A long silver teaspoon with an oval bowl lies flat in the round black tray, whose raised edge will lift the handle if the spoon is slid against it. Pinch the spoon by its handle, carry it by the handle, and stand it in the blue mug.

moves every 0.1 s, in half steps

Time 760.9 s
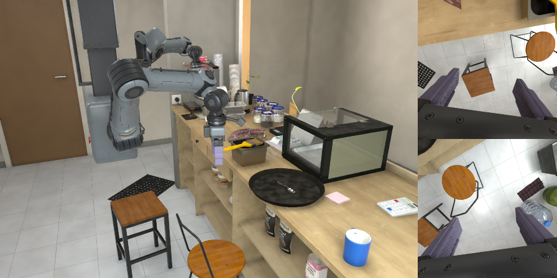C521 R504623528500600500508500400094e441541486 L483604729507600496500496400094e429537673

hold
B500500503
B500499510
B500498520
B501497530
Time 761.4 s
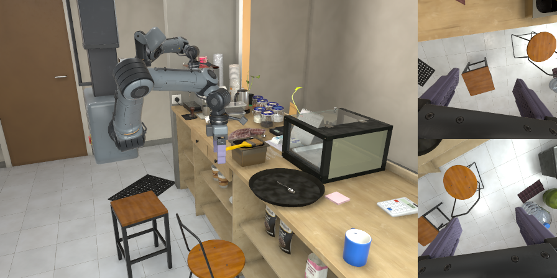C521 R507623532500600500512500401094e444541487 L477604732507600497505496400094e426537674

B501496539
B501495548
B501495556
B501494563
B502494568
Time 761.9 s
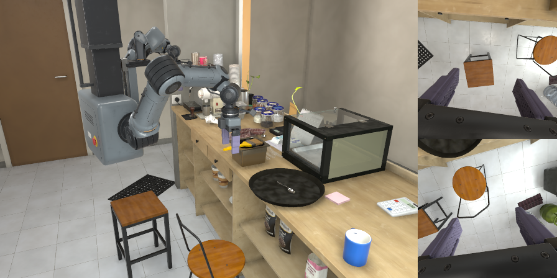C521 R519623555500600500532500405094e465541497 L449604745507600498525496403094e412537677

B502493573
B502493577
B502493579
B502493579
B502492579
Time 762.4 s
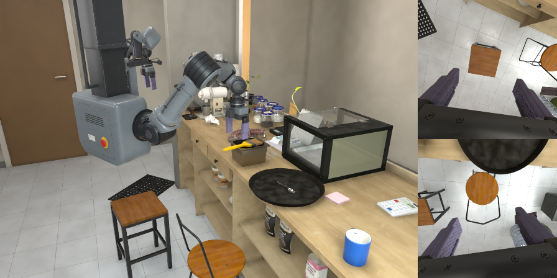C521 R527623592500600500559500419094e493541520 L405604753508600500552496415094e390537677

B502492577
B501493574
B501494569
B502494564
B502494558
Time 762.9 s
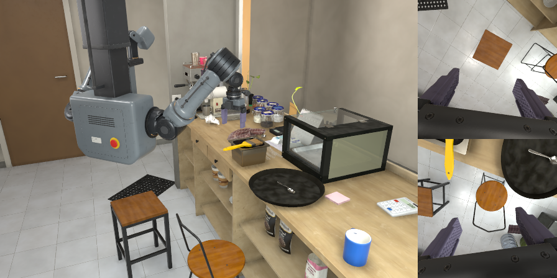C521 R525623625500600500578500437094e511541548 L364604748507600502573496432094e370537670

B501495550
B501496542
B500498533
B500499523
B500500513
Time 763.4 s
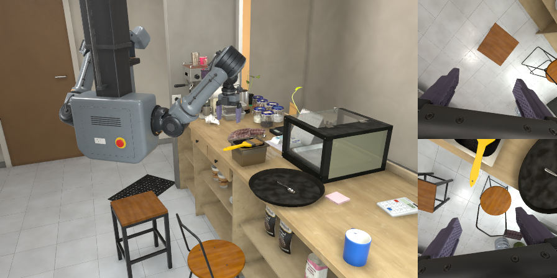C521 R521623640500600500585500448094e518541565 L346604742507600503581496441094e359537665

hold
hold
hold
hold
hold
R526516486492490497460
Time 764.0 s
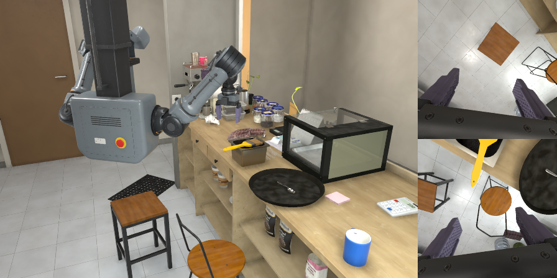C521 R521623641500600500586500448094e518541565 L345604741507600503581496442094e359537664

R553532471483480494460
R567538463477476494460
R571540459477474494460
R573546457477474497460
R571548459477472497469e518512541
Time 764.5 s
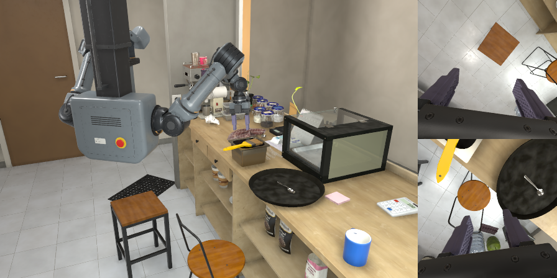C521 R538633631506598482595488470046e518539575 L345604741507600503581496442094e359537664

R573552460479472498500e530524537
R573556460477472500500e528526540
R573560460479472501500e522524546
R571564462480470502500
R570568463482470504500
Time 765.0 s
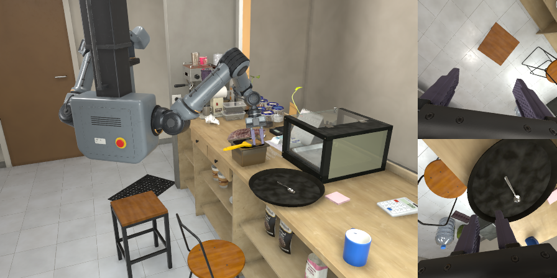C521 R556647622512593466599486496029e524545586 L345604741507600503581496442094e359537664

R569572464483472505500
R564576466484472507500
R560580470486472508500
R554580473487472510500
R549578475490474510500
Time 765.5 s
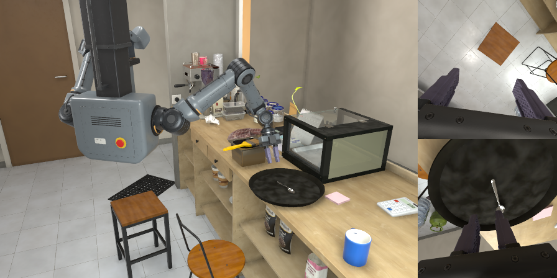C521 R576670612516587454596496527029e532558599 L345604741507600503581496442094e359537664

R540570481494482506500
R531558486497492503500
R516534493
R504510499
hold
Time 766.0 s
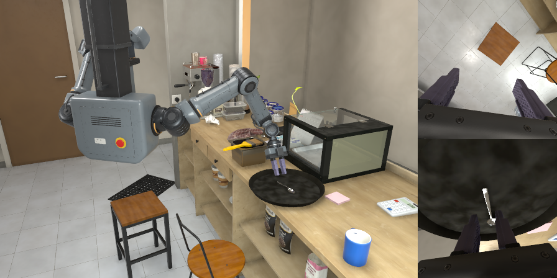C521 R582682608517586453594500535029e536567603 L345604741507600503581496442094e359537664

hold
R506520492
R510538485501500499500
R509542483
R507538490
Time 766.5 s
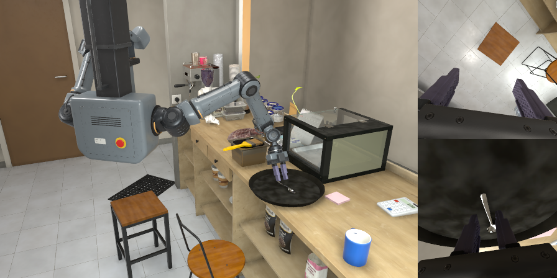C521 R584688606518586453594500535029e538571603 L345604741507600503581496442094e359537664

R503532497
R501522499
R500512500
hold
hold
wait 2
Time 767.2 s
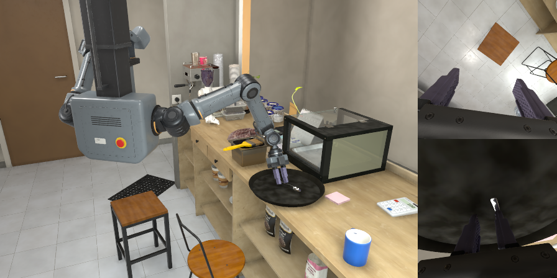C521 R585692605518586453594499535029e539574604 L345604741507600503581496442094e359537664

R496484504
R494462511
R495450515
R496454513
R496472507
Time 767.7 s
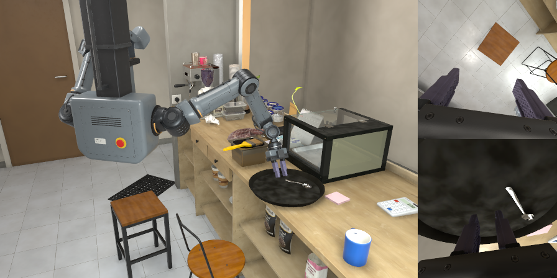C521 R584684608518587454594499535029e536567603 L345604741507600503581496442094e359537664

R499490501
hold
R500500500
R501502501501498501500
R510504502501490501500
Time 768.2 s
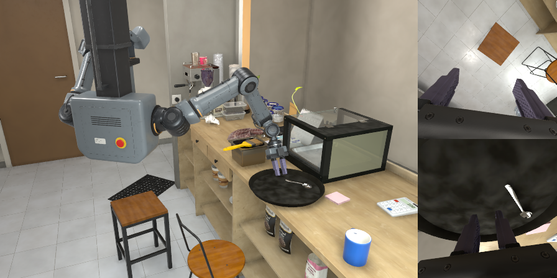C521 R584682608518587454593500537029e536567603 L345604741507600503581496442094e359537664

R521508505501482501500
R530510505500474500500
R534512506501470499500
R535514508501468499500
R534514506500468500500
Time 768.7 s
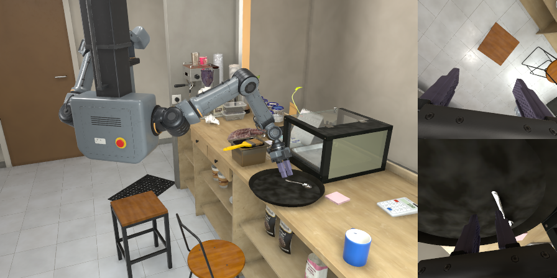C521 R592685610529587461580500559029e536567603 L345604741507600503581496442094e359537664

R528514506500472500500
R525514506500476500500
R521520505499484499500
R516524502499490499500
R508526503
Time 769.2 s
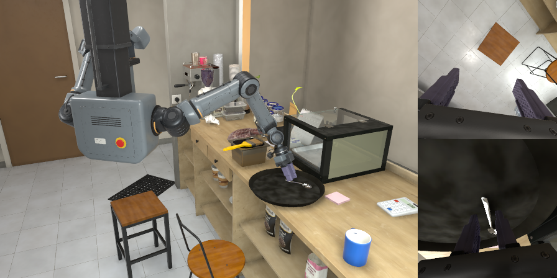C521 R598691611536587465569500572029e537571604 L345604741507600503581496442094e359537664

R504522501
R503514500
R500504500
hold
hold
R500500500500498500471
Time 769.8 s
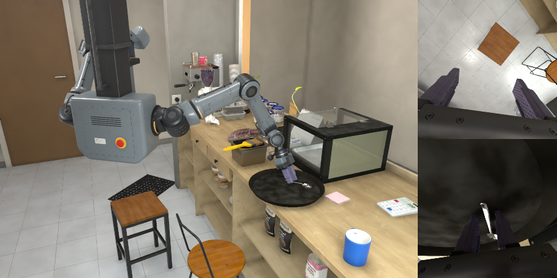C521 R598693611536587465569500572029e538573605 L345604741507600503581496442094e359537664

hold
hold
hold
hold
hold
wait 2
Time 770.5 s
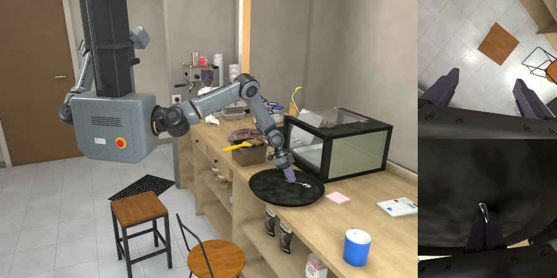C521 R598693611536587466569500573007e538573605 L345604741507600503581496442094e359537664

R500472500504508496500
R500444497509516492500
R504432490512522489500
R506434480516528488500
R506438469517532486500
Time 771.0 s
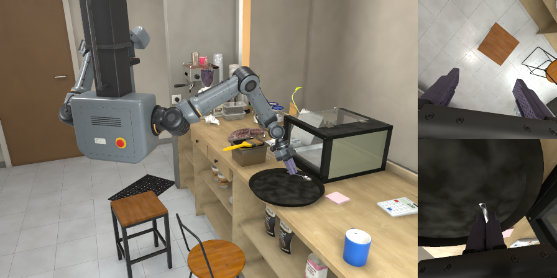C521 R599680609538587468579488560007e536563597 L345604741507600503581496442094e359537664

R508444459516532485500
R511450451516530485500
R512456446517530486500
R514462442517530486500
R514466439517530486500
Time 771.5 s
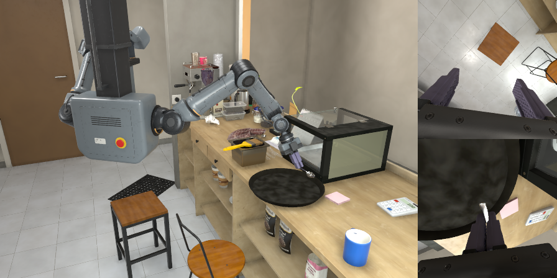C521 R602667597540587471589470534007e532555580 L345604741507600503581496442094e359537664

R512468438517530486500
R512468438519530488500
R512470438519530488500
R514472437519530488500
R514472437519530488500
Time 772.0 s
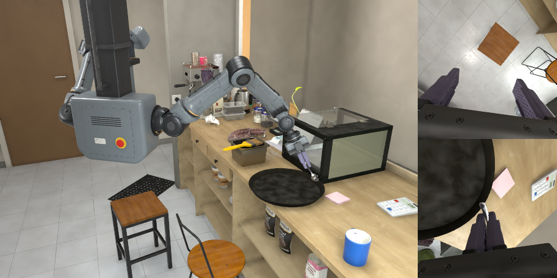C521 R606658578544586474589454498007e527550564 L345604741507600503581496442094e359537664

R514472437519530488500
R512476435519530488500
R515476435519530488500
R514478434520530489500
R514478434520530489500
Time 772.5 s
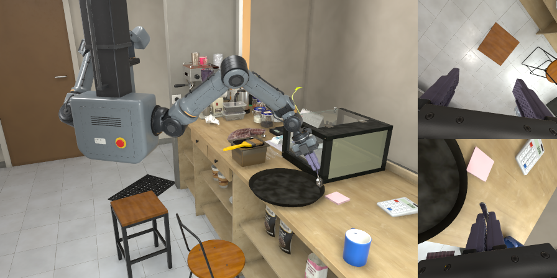C521 R610651561546586478578449465007e521548552 L345604741507600503581496442094e359537664

R515480432520530489500
R515482432520530489500
R514482434520530489500
R514484434520530489500
R515486432520530489500
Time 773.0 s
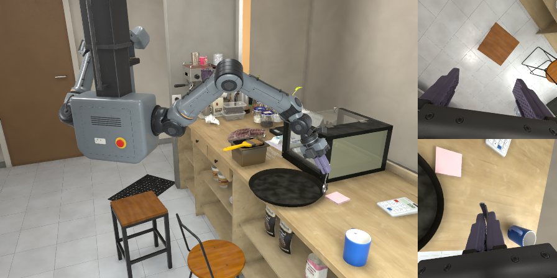C521 R614646542549585481558452435007e515550540 L345604741507600503581496442094e359537664

R515486432521530490500
R515488432521528490500
R514490431521528490500
R514490431521530490500
R514490431521530490500
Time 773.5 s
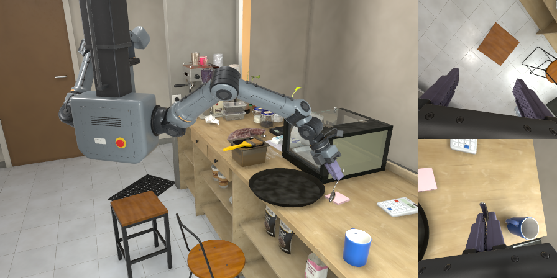C521 R618643523552584484533464413007e512555530 L345604741507600503581496442094e359537664

R515492432521530490500
R514494431523530492500
R514496431523528492500
R515496430523528492500
R515496432523530492500
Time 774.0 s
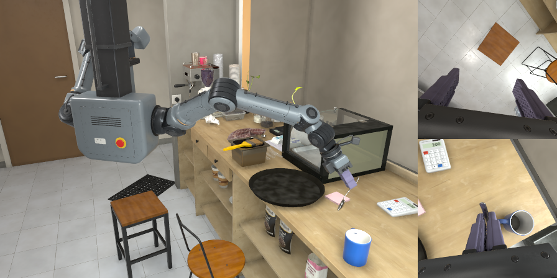C521 R622641504554583488504483402007e511563523 L345604741507600503581496442094e359537664

R514494434521528493500
R514494439520526495500
R511496448517522495500
R506498472510512496500
R502500490
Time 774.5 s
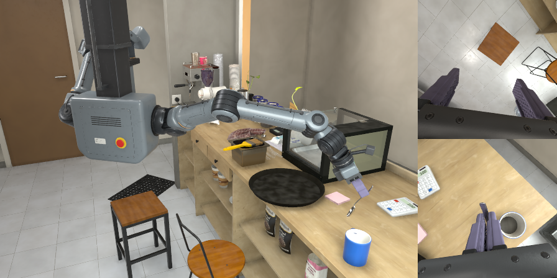C521 R625640490556582491483500401007e513571520 L345604741507600503581496442094e359537664

hold
hold
R503504472
R507512444
R507532435
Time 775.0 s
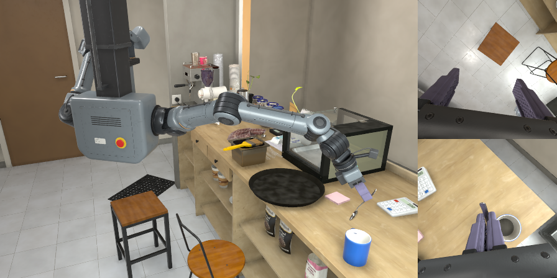C521 R626641483556582491483501401007e516575520 L345604741507600503581496442094e359537664

R504552441
R498570463
R493578487
R493576498
R494568500
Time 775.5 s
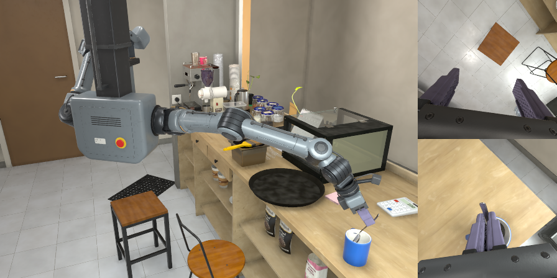C521 R626658475556582491483500401007e519588519 L345604741507600503581496442094e359537664

R496556501
R496546501
R496536501
R497524503
R499512501
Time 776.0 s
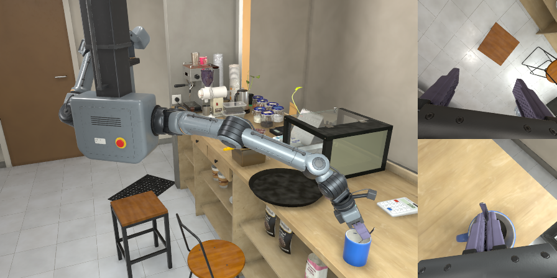C521 R624671475556582490483500401007e519594518 L345604741507600503581496442094e359537664

R500504500
hold
hold
R497502500500500500516
hold
hold
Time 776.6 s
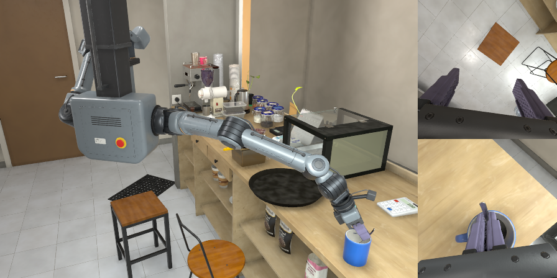C521 R624672475557582490483500401011e519594517 L345604741507600503581496442094e359537664

R500502500
hold
hold
R493482501
R476454504e466456480
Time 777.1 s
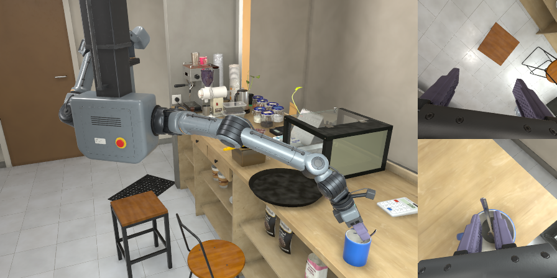C521 R623669476556582490483500401023e518593517 L345604741507600503581496442094e359537664

R465426504e450438474
R462410504
R465410506
R470420507
R479444504
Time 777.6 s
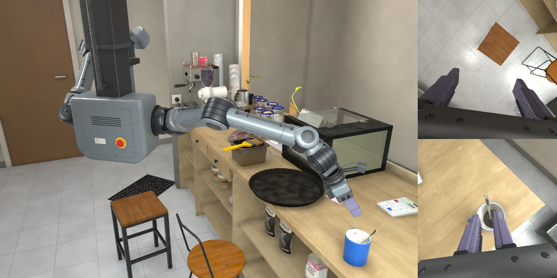C521 R614649477557582490483500401023e505575512 L345604741507600503581496442094e359537664

R490476501
hold
hold
R500500500
hold
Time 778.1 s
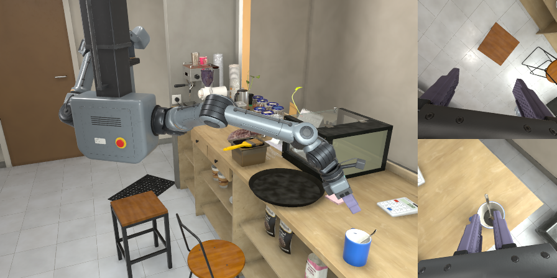C521 R613646477556582490483500401023e504573512 L345604741507600503581496442094e359537664

hold
hold
hold
hold
hold
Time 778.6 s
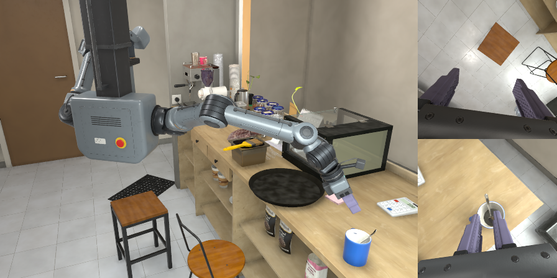C521 R613646477556582490483500401023e504573512 L345604741507600503581496442094e359537664

done
